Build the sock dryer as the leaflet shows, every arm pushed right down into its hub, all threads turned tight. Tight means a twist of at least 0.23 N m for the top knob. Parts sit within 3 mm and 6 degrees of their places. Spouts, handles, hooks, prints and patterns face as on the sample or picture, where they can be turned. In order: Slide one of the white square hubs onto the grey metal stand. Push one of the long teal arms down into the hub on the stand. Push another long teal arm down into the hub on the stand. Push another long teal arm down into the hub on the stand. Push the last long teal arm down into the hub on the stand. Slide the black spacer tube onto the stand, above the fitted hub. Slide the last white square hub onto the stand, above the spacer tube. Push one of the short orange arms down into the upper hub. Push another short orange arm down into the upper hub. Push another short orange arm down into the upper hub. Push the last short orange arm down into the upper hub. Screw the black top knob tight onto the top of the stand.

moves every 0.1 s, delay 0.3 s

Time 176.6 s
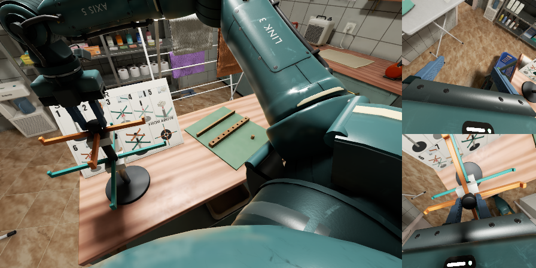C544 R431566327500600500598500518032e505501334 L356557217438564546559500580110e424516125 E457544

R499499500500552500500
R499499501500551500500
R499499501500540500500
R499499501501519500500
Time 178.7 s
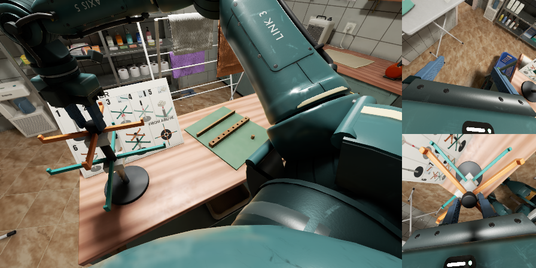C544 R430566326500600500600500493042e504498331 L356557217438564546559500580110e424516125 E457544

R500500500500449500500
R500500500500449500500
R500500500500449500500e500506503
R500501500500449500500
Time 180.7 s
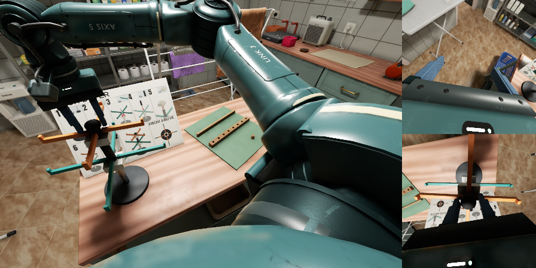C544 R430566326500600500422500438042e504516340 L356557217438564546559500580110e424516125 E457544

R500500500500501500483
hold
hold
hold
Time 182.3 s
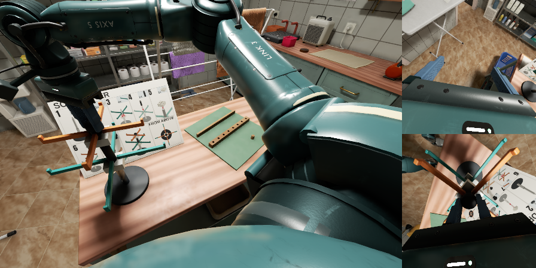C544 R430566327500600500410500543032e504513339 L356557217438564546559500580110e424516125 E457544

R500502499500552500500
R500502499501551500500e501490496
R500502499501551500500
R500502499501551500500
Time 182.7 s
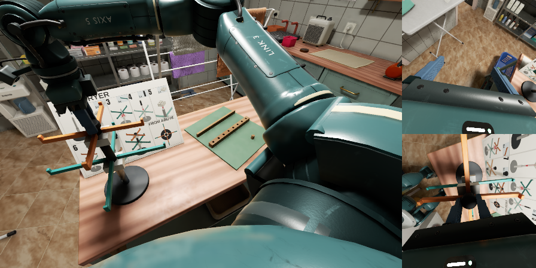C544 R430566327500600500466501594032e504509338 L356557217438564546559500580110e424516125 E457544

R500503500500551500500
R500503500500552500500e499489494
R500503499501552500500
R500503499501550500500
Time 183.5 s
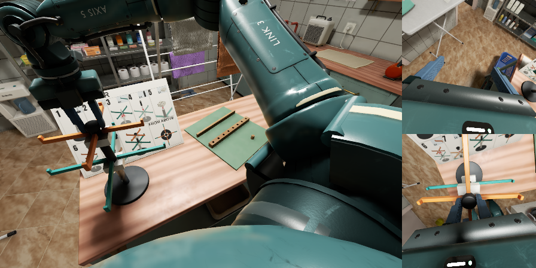C544 R430567327500600499593500536032e505501334 L356557217438564546559500580110e424516125 E457544

R499503499500551500500e497488489
R499503499500551500500
R499504499500548500500
R499504499500530500500
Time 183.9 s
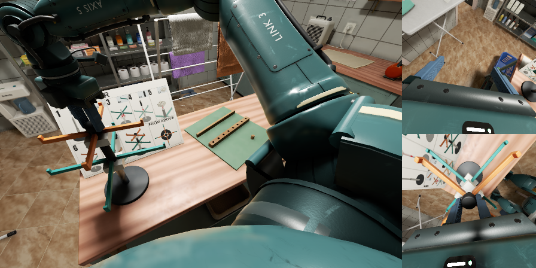C544 R430567327500600499592500460032e504498331 L356557217438564546559500580110e424516125 E457544

hold
hold
hold
R499501499
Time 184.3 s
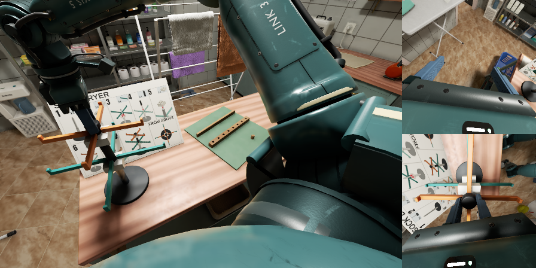C544 R430566327500600500549500413032e503493327 L356557217438564546559500580110e424516125 E457544

R499499499500500500510
hold
hold
R500499500
R500499501500496500500
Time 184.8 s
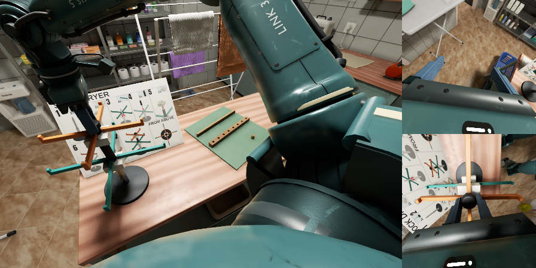C544 R430566326500600500548500412038e503493327 L356557217438564546559500580110e424516125 E457544

R500500501500478500500
R500501500500460500500
R500501500500451499500
R500500500500450499500
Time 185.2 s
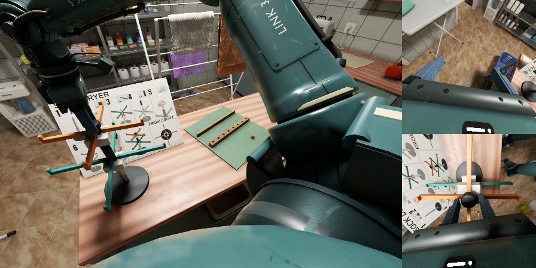C544 R430566326500600500554500416042e503493327 L356557217438564546559500580110e424516125 E457544

R500500500500450500500
R501501500500450500500
R500501500500450500500e501508506
R500500500500449500500
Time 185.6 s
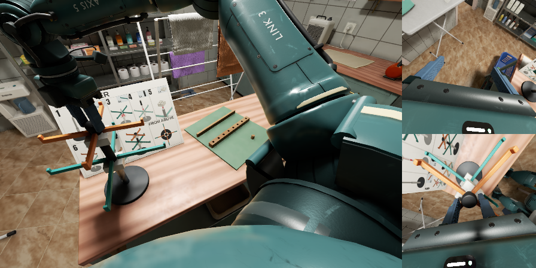C544 R430566326501600500596499473042e504497331 L356557217438564546559500580110e424516125 E457544

R500500500500450500500
R500501500500450500500
R500500500500449500500
R500500500500450500500
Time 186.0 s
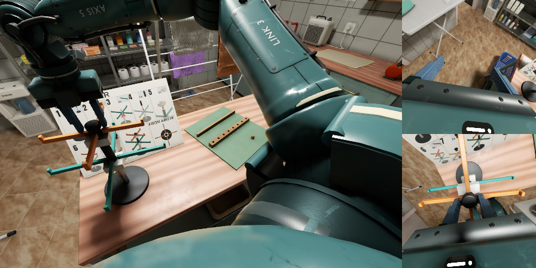C544 R430566326500600500588500547042e505502334 L356557217438564546559500580110e424516125 E457544

R500500499500450500500e500506503
R500500500500450500500
R500500500500450500500
R500501500500450500500
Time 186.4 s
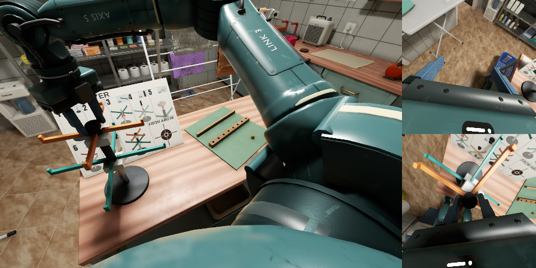C544 R430566327500600500531500595042e505506337 L356557217438564546559500580110e424516125 E457544

R500501500500449499500
R500500500500450499500
R500500500500450500500e500504502
R500500500500449500500
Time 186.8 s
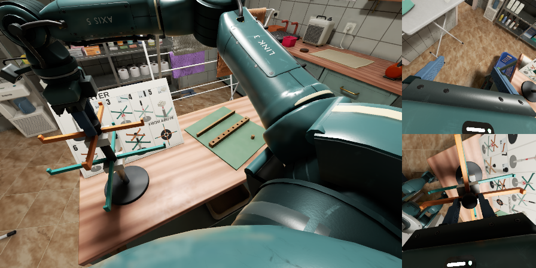C544 R430566326500600500457500590042e505510338 L356557217438564546559500580110e424516125 E457544

R500500500500450500500
R500500500499450500500
R500500500499450499500
R500500500500450500500
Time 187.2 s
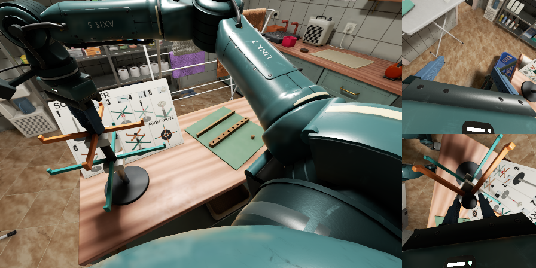C544 R430566326500600500406500535042e504513339 L356557217438564546559500580110e424516125 E457544

R500501499500449500500
R500500499500453500500e499502500
R500500500500471500500
R500500500500490500500
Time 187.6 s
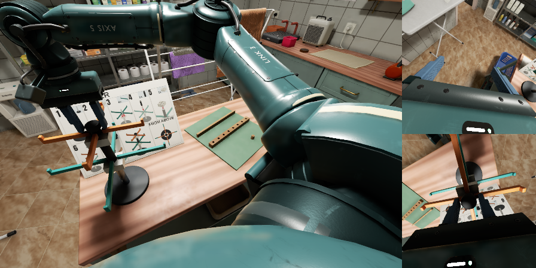C544 R430566326500600500408500461042e504516340 L356558217438564546559500580110e424516125 E457544

hold
hold
R500500500500500500483
hold
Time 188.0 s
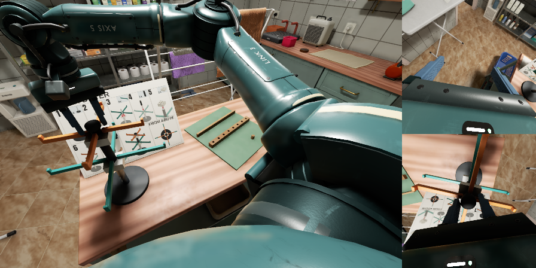C544 R430566326500600500428500431042e504517340 L356557217438564546559500580110e424516125 E457544

hold
hold
hold
hold
R499503499
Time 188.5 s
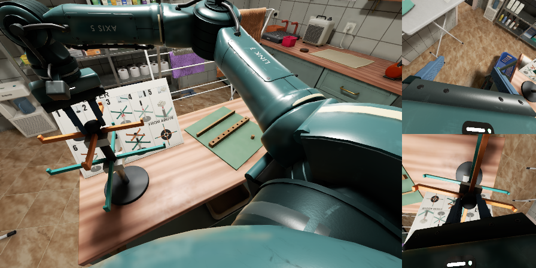C544 R431566327500600500428500431033e504517340 L356557217438564546559500580110e424516125 E457544

R499508499500500500490
R499510499500511500500
R499511499500531500500
R499511499500545500500
R499510500500548500500
R499510500500549500500e500496499
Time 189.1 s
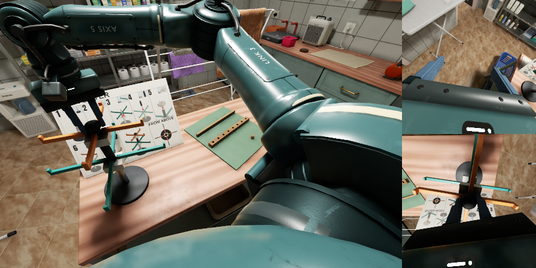C544 R430566327500600500419500441032e504517341 L356557217438564546559500580110e423516125 E457544

R499510500500550500500e501496499
R500510500500550500500e500497499
R500510500500549500500e501497499
R500510500500550500500e500496499
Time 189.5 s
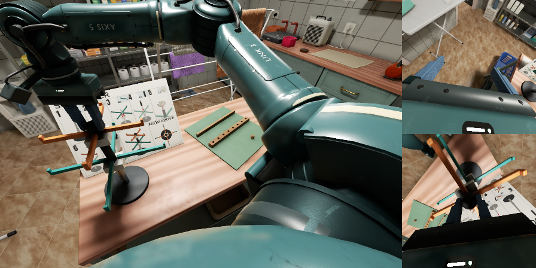C544 R430567327500600500400500510032e504515340 L356557217438564546559500580110e423516125 E457544

R500510500500550500500
R500510500500549500500
R500510499500549500500
R501510499500550500500
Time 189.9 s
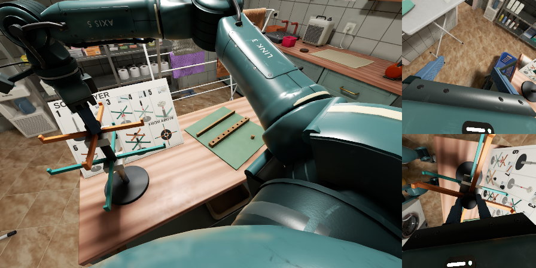C544 R430567327500600500434500575032e504512339 L356557217438564546559500580110e424516125 E457544

R501510499500550500500e500493497
R501510499500539500500
R501510499500519500500
hold
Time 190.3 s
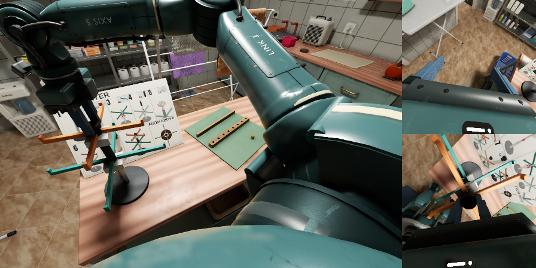C544 R430567327500600500502500600032e504509338 L356557217438564546559500580110e424516125 E457544

hold
R501510499500523500500
R502510499500542500500
R502510499500531500500
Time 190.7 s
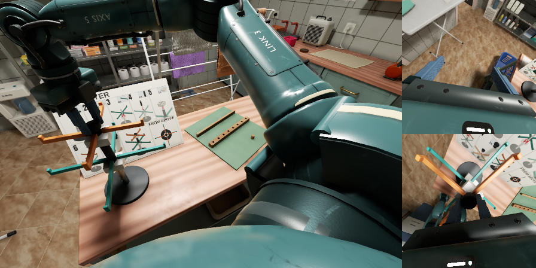C544 R430567327500600500528500596032e504507337 L356557217438564546559500580110e424516125 E457544

hold
R502510499500502499500
hold
hold
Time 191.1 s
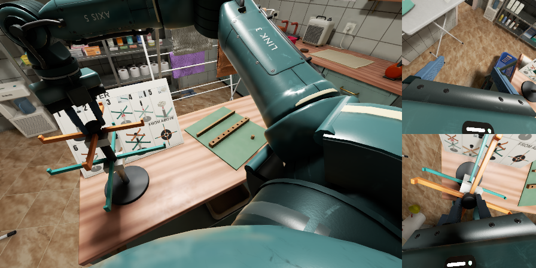C544 R430567327500600500563500578032e505505336 L356557217438564546559500580110e424516125 E457544

R502510499500523499500
R502510499500542500500
R502510499500531499500
R501510499500511499500
hold
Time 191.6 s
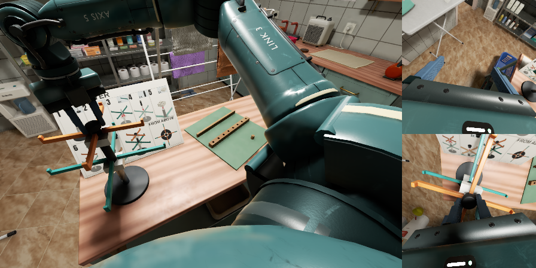C544 R430567327500600500573500568032e505505336 L356557217438564546559500580110e424516125 E457544

hold
R501510499500523500500e499496497
R501510499499542500500e499492495
R501509499499531500500e499496497
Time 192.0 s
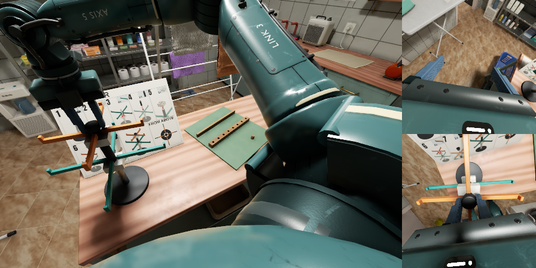C544 R430567327500600500589500545032e505504335 L356557217438564546559500580110e424516125 E457544

R501509498500511500500
hold
hold
R501509499499523500500
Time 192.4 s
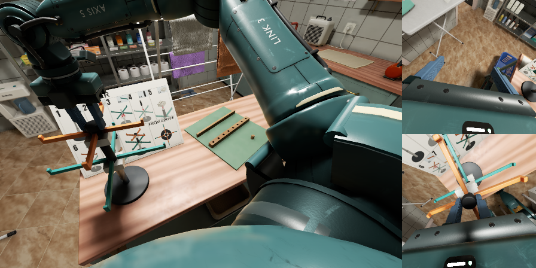C544 R430567327500600500600500508032e504501333 L356557217438564546559500580110e424516125 E457544

R501509499499542500500
R501509499499531500500
hold
R501509498500502500500
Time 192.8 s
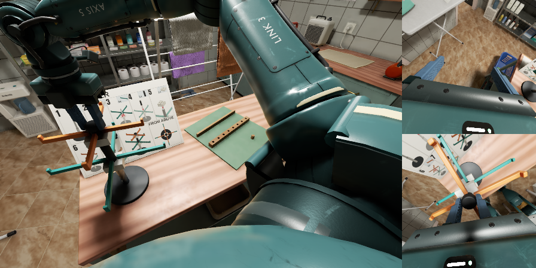C544 R430566327500600500600500493032e504500333 L356557217438564546559500580110e424516125 E457544

hold
hold
R500509499499523500500
R500509498499542500500
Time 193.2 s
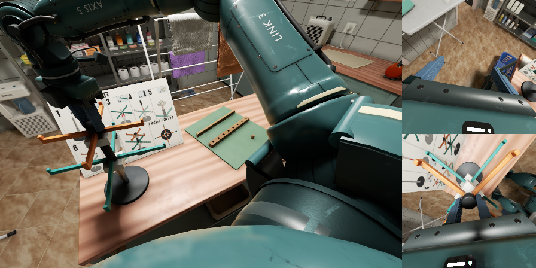C544 R430567327500600500594500466032e504498332 L356557217438564546559500580110e424516125 E457544

R500509497500531500500
R500509497500511500500
hold
hold
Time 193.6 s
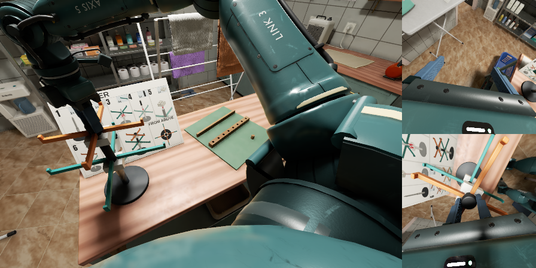C544 R430567327500600500579500439032e504497330 L356557217438564546559500580110e424516125 E457544

R500509498499523500500
R500509498499542500500
R500509498500531500500
R499509498500512501500
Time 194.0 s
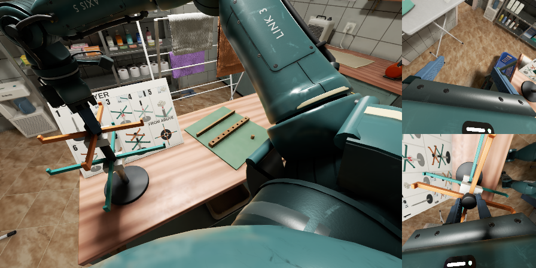C544 R430567327500600500573500431032e504496330 L356557217438564546559500580110e424516125 E457544

hold
hold
R500512501
R500515501500503500500
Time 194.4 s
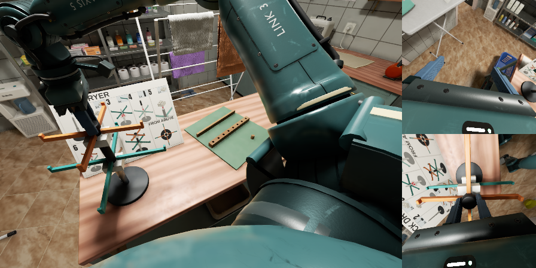C544 R431567326501600500540500408032e503494328 L356557217438564546559500580110e424516125 E457544

R499516500500512500500
R499516500500520500500
R499516499500515500500
hold
R499516500
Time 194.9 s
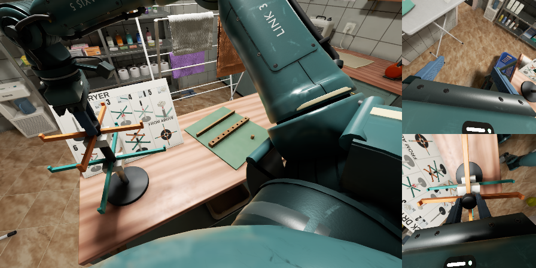C544 R430567326500600500534500406032e502494328 L356557217438564546559500580110e423516126 E457544

hold
R499514500
R499508500
R499502500500502500519
R499501500
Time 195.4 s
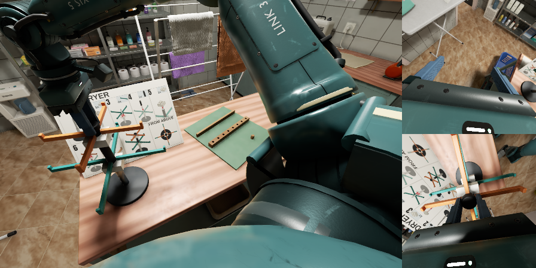C544 R430567326500600500522500403032e502493327 L356557217438564546559500580110e423516126 E457544

hold
hold
R500498500
R500489500
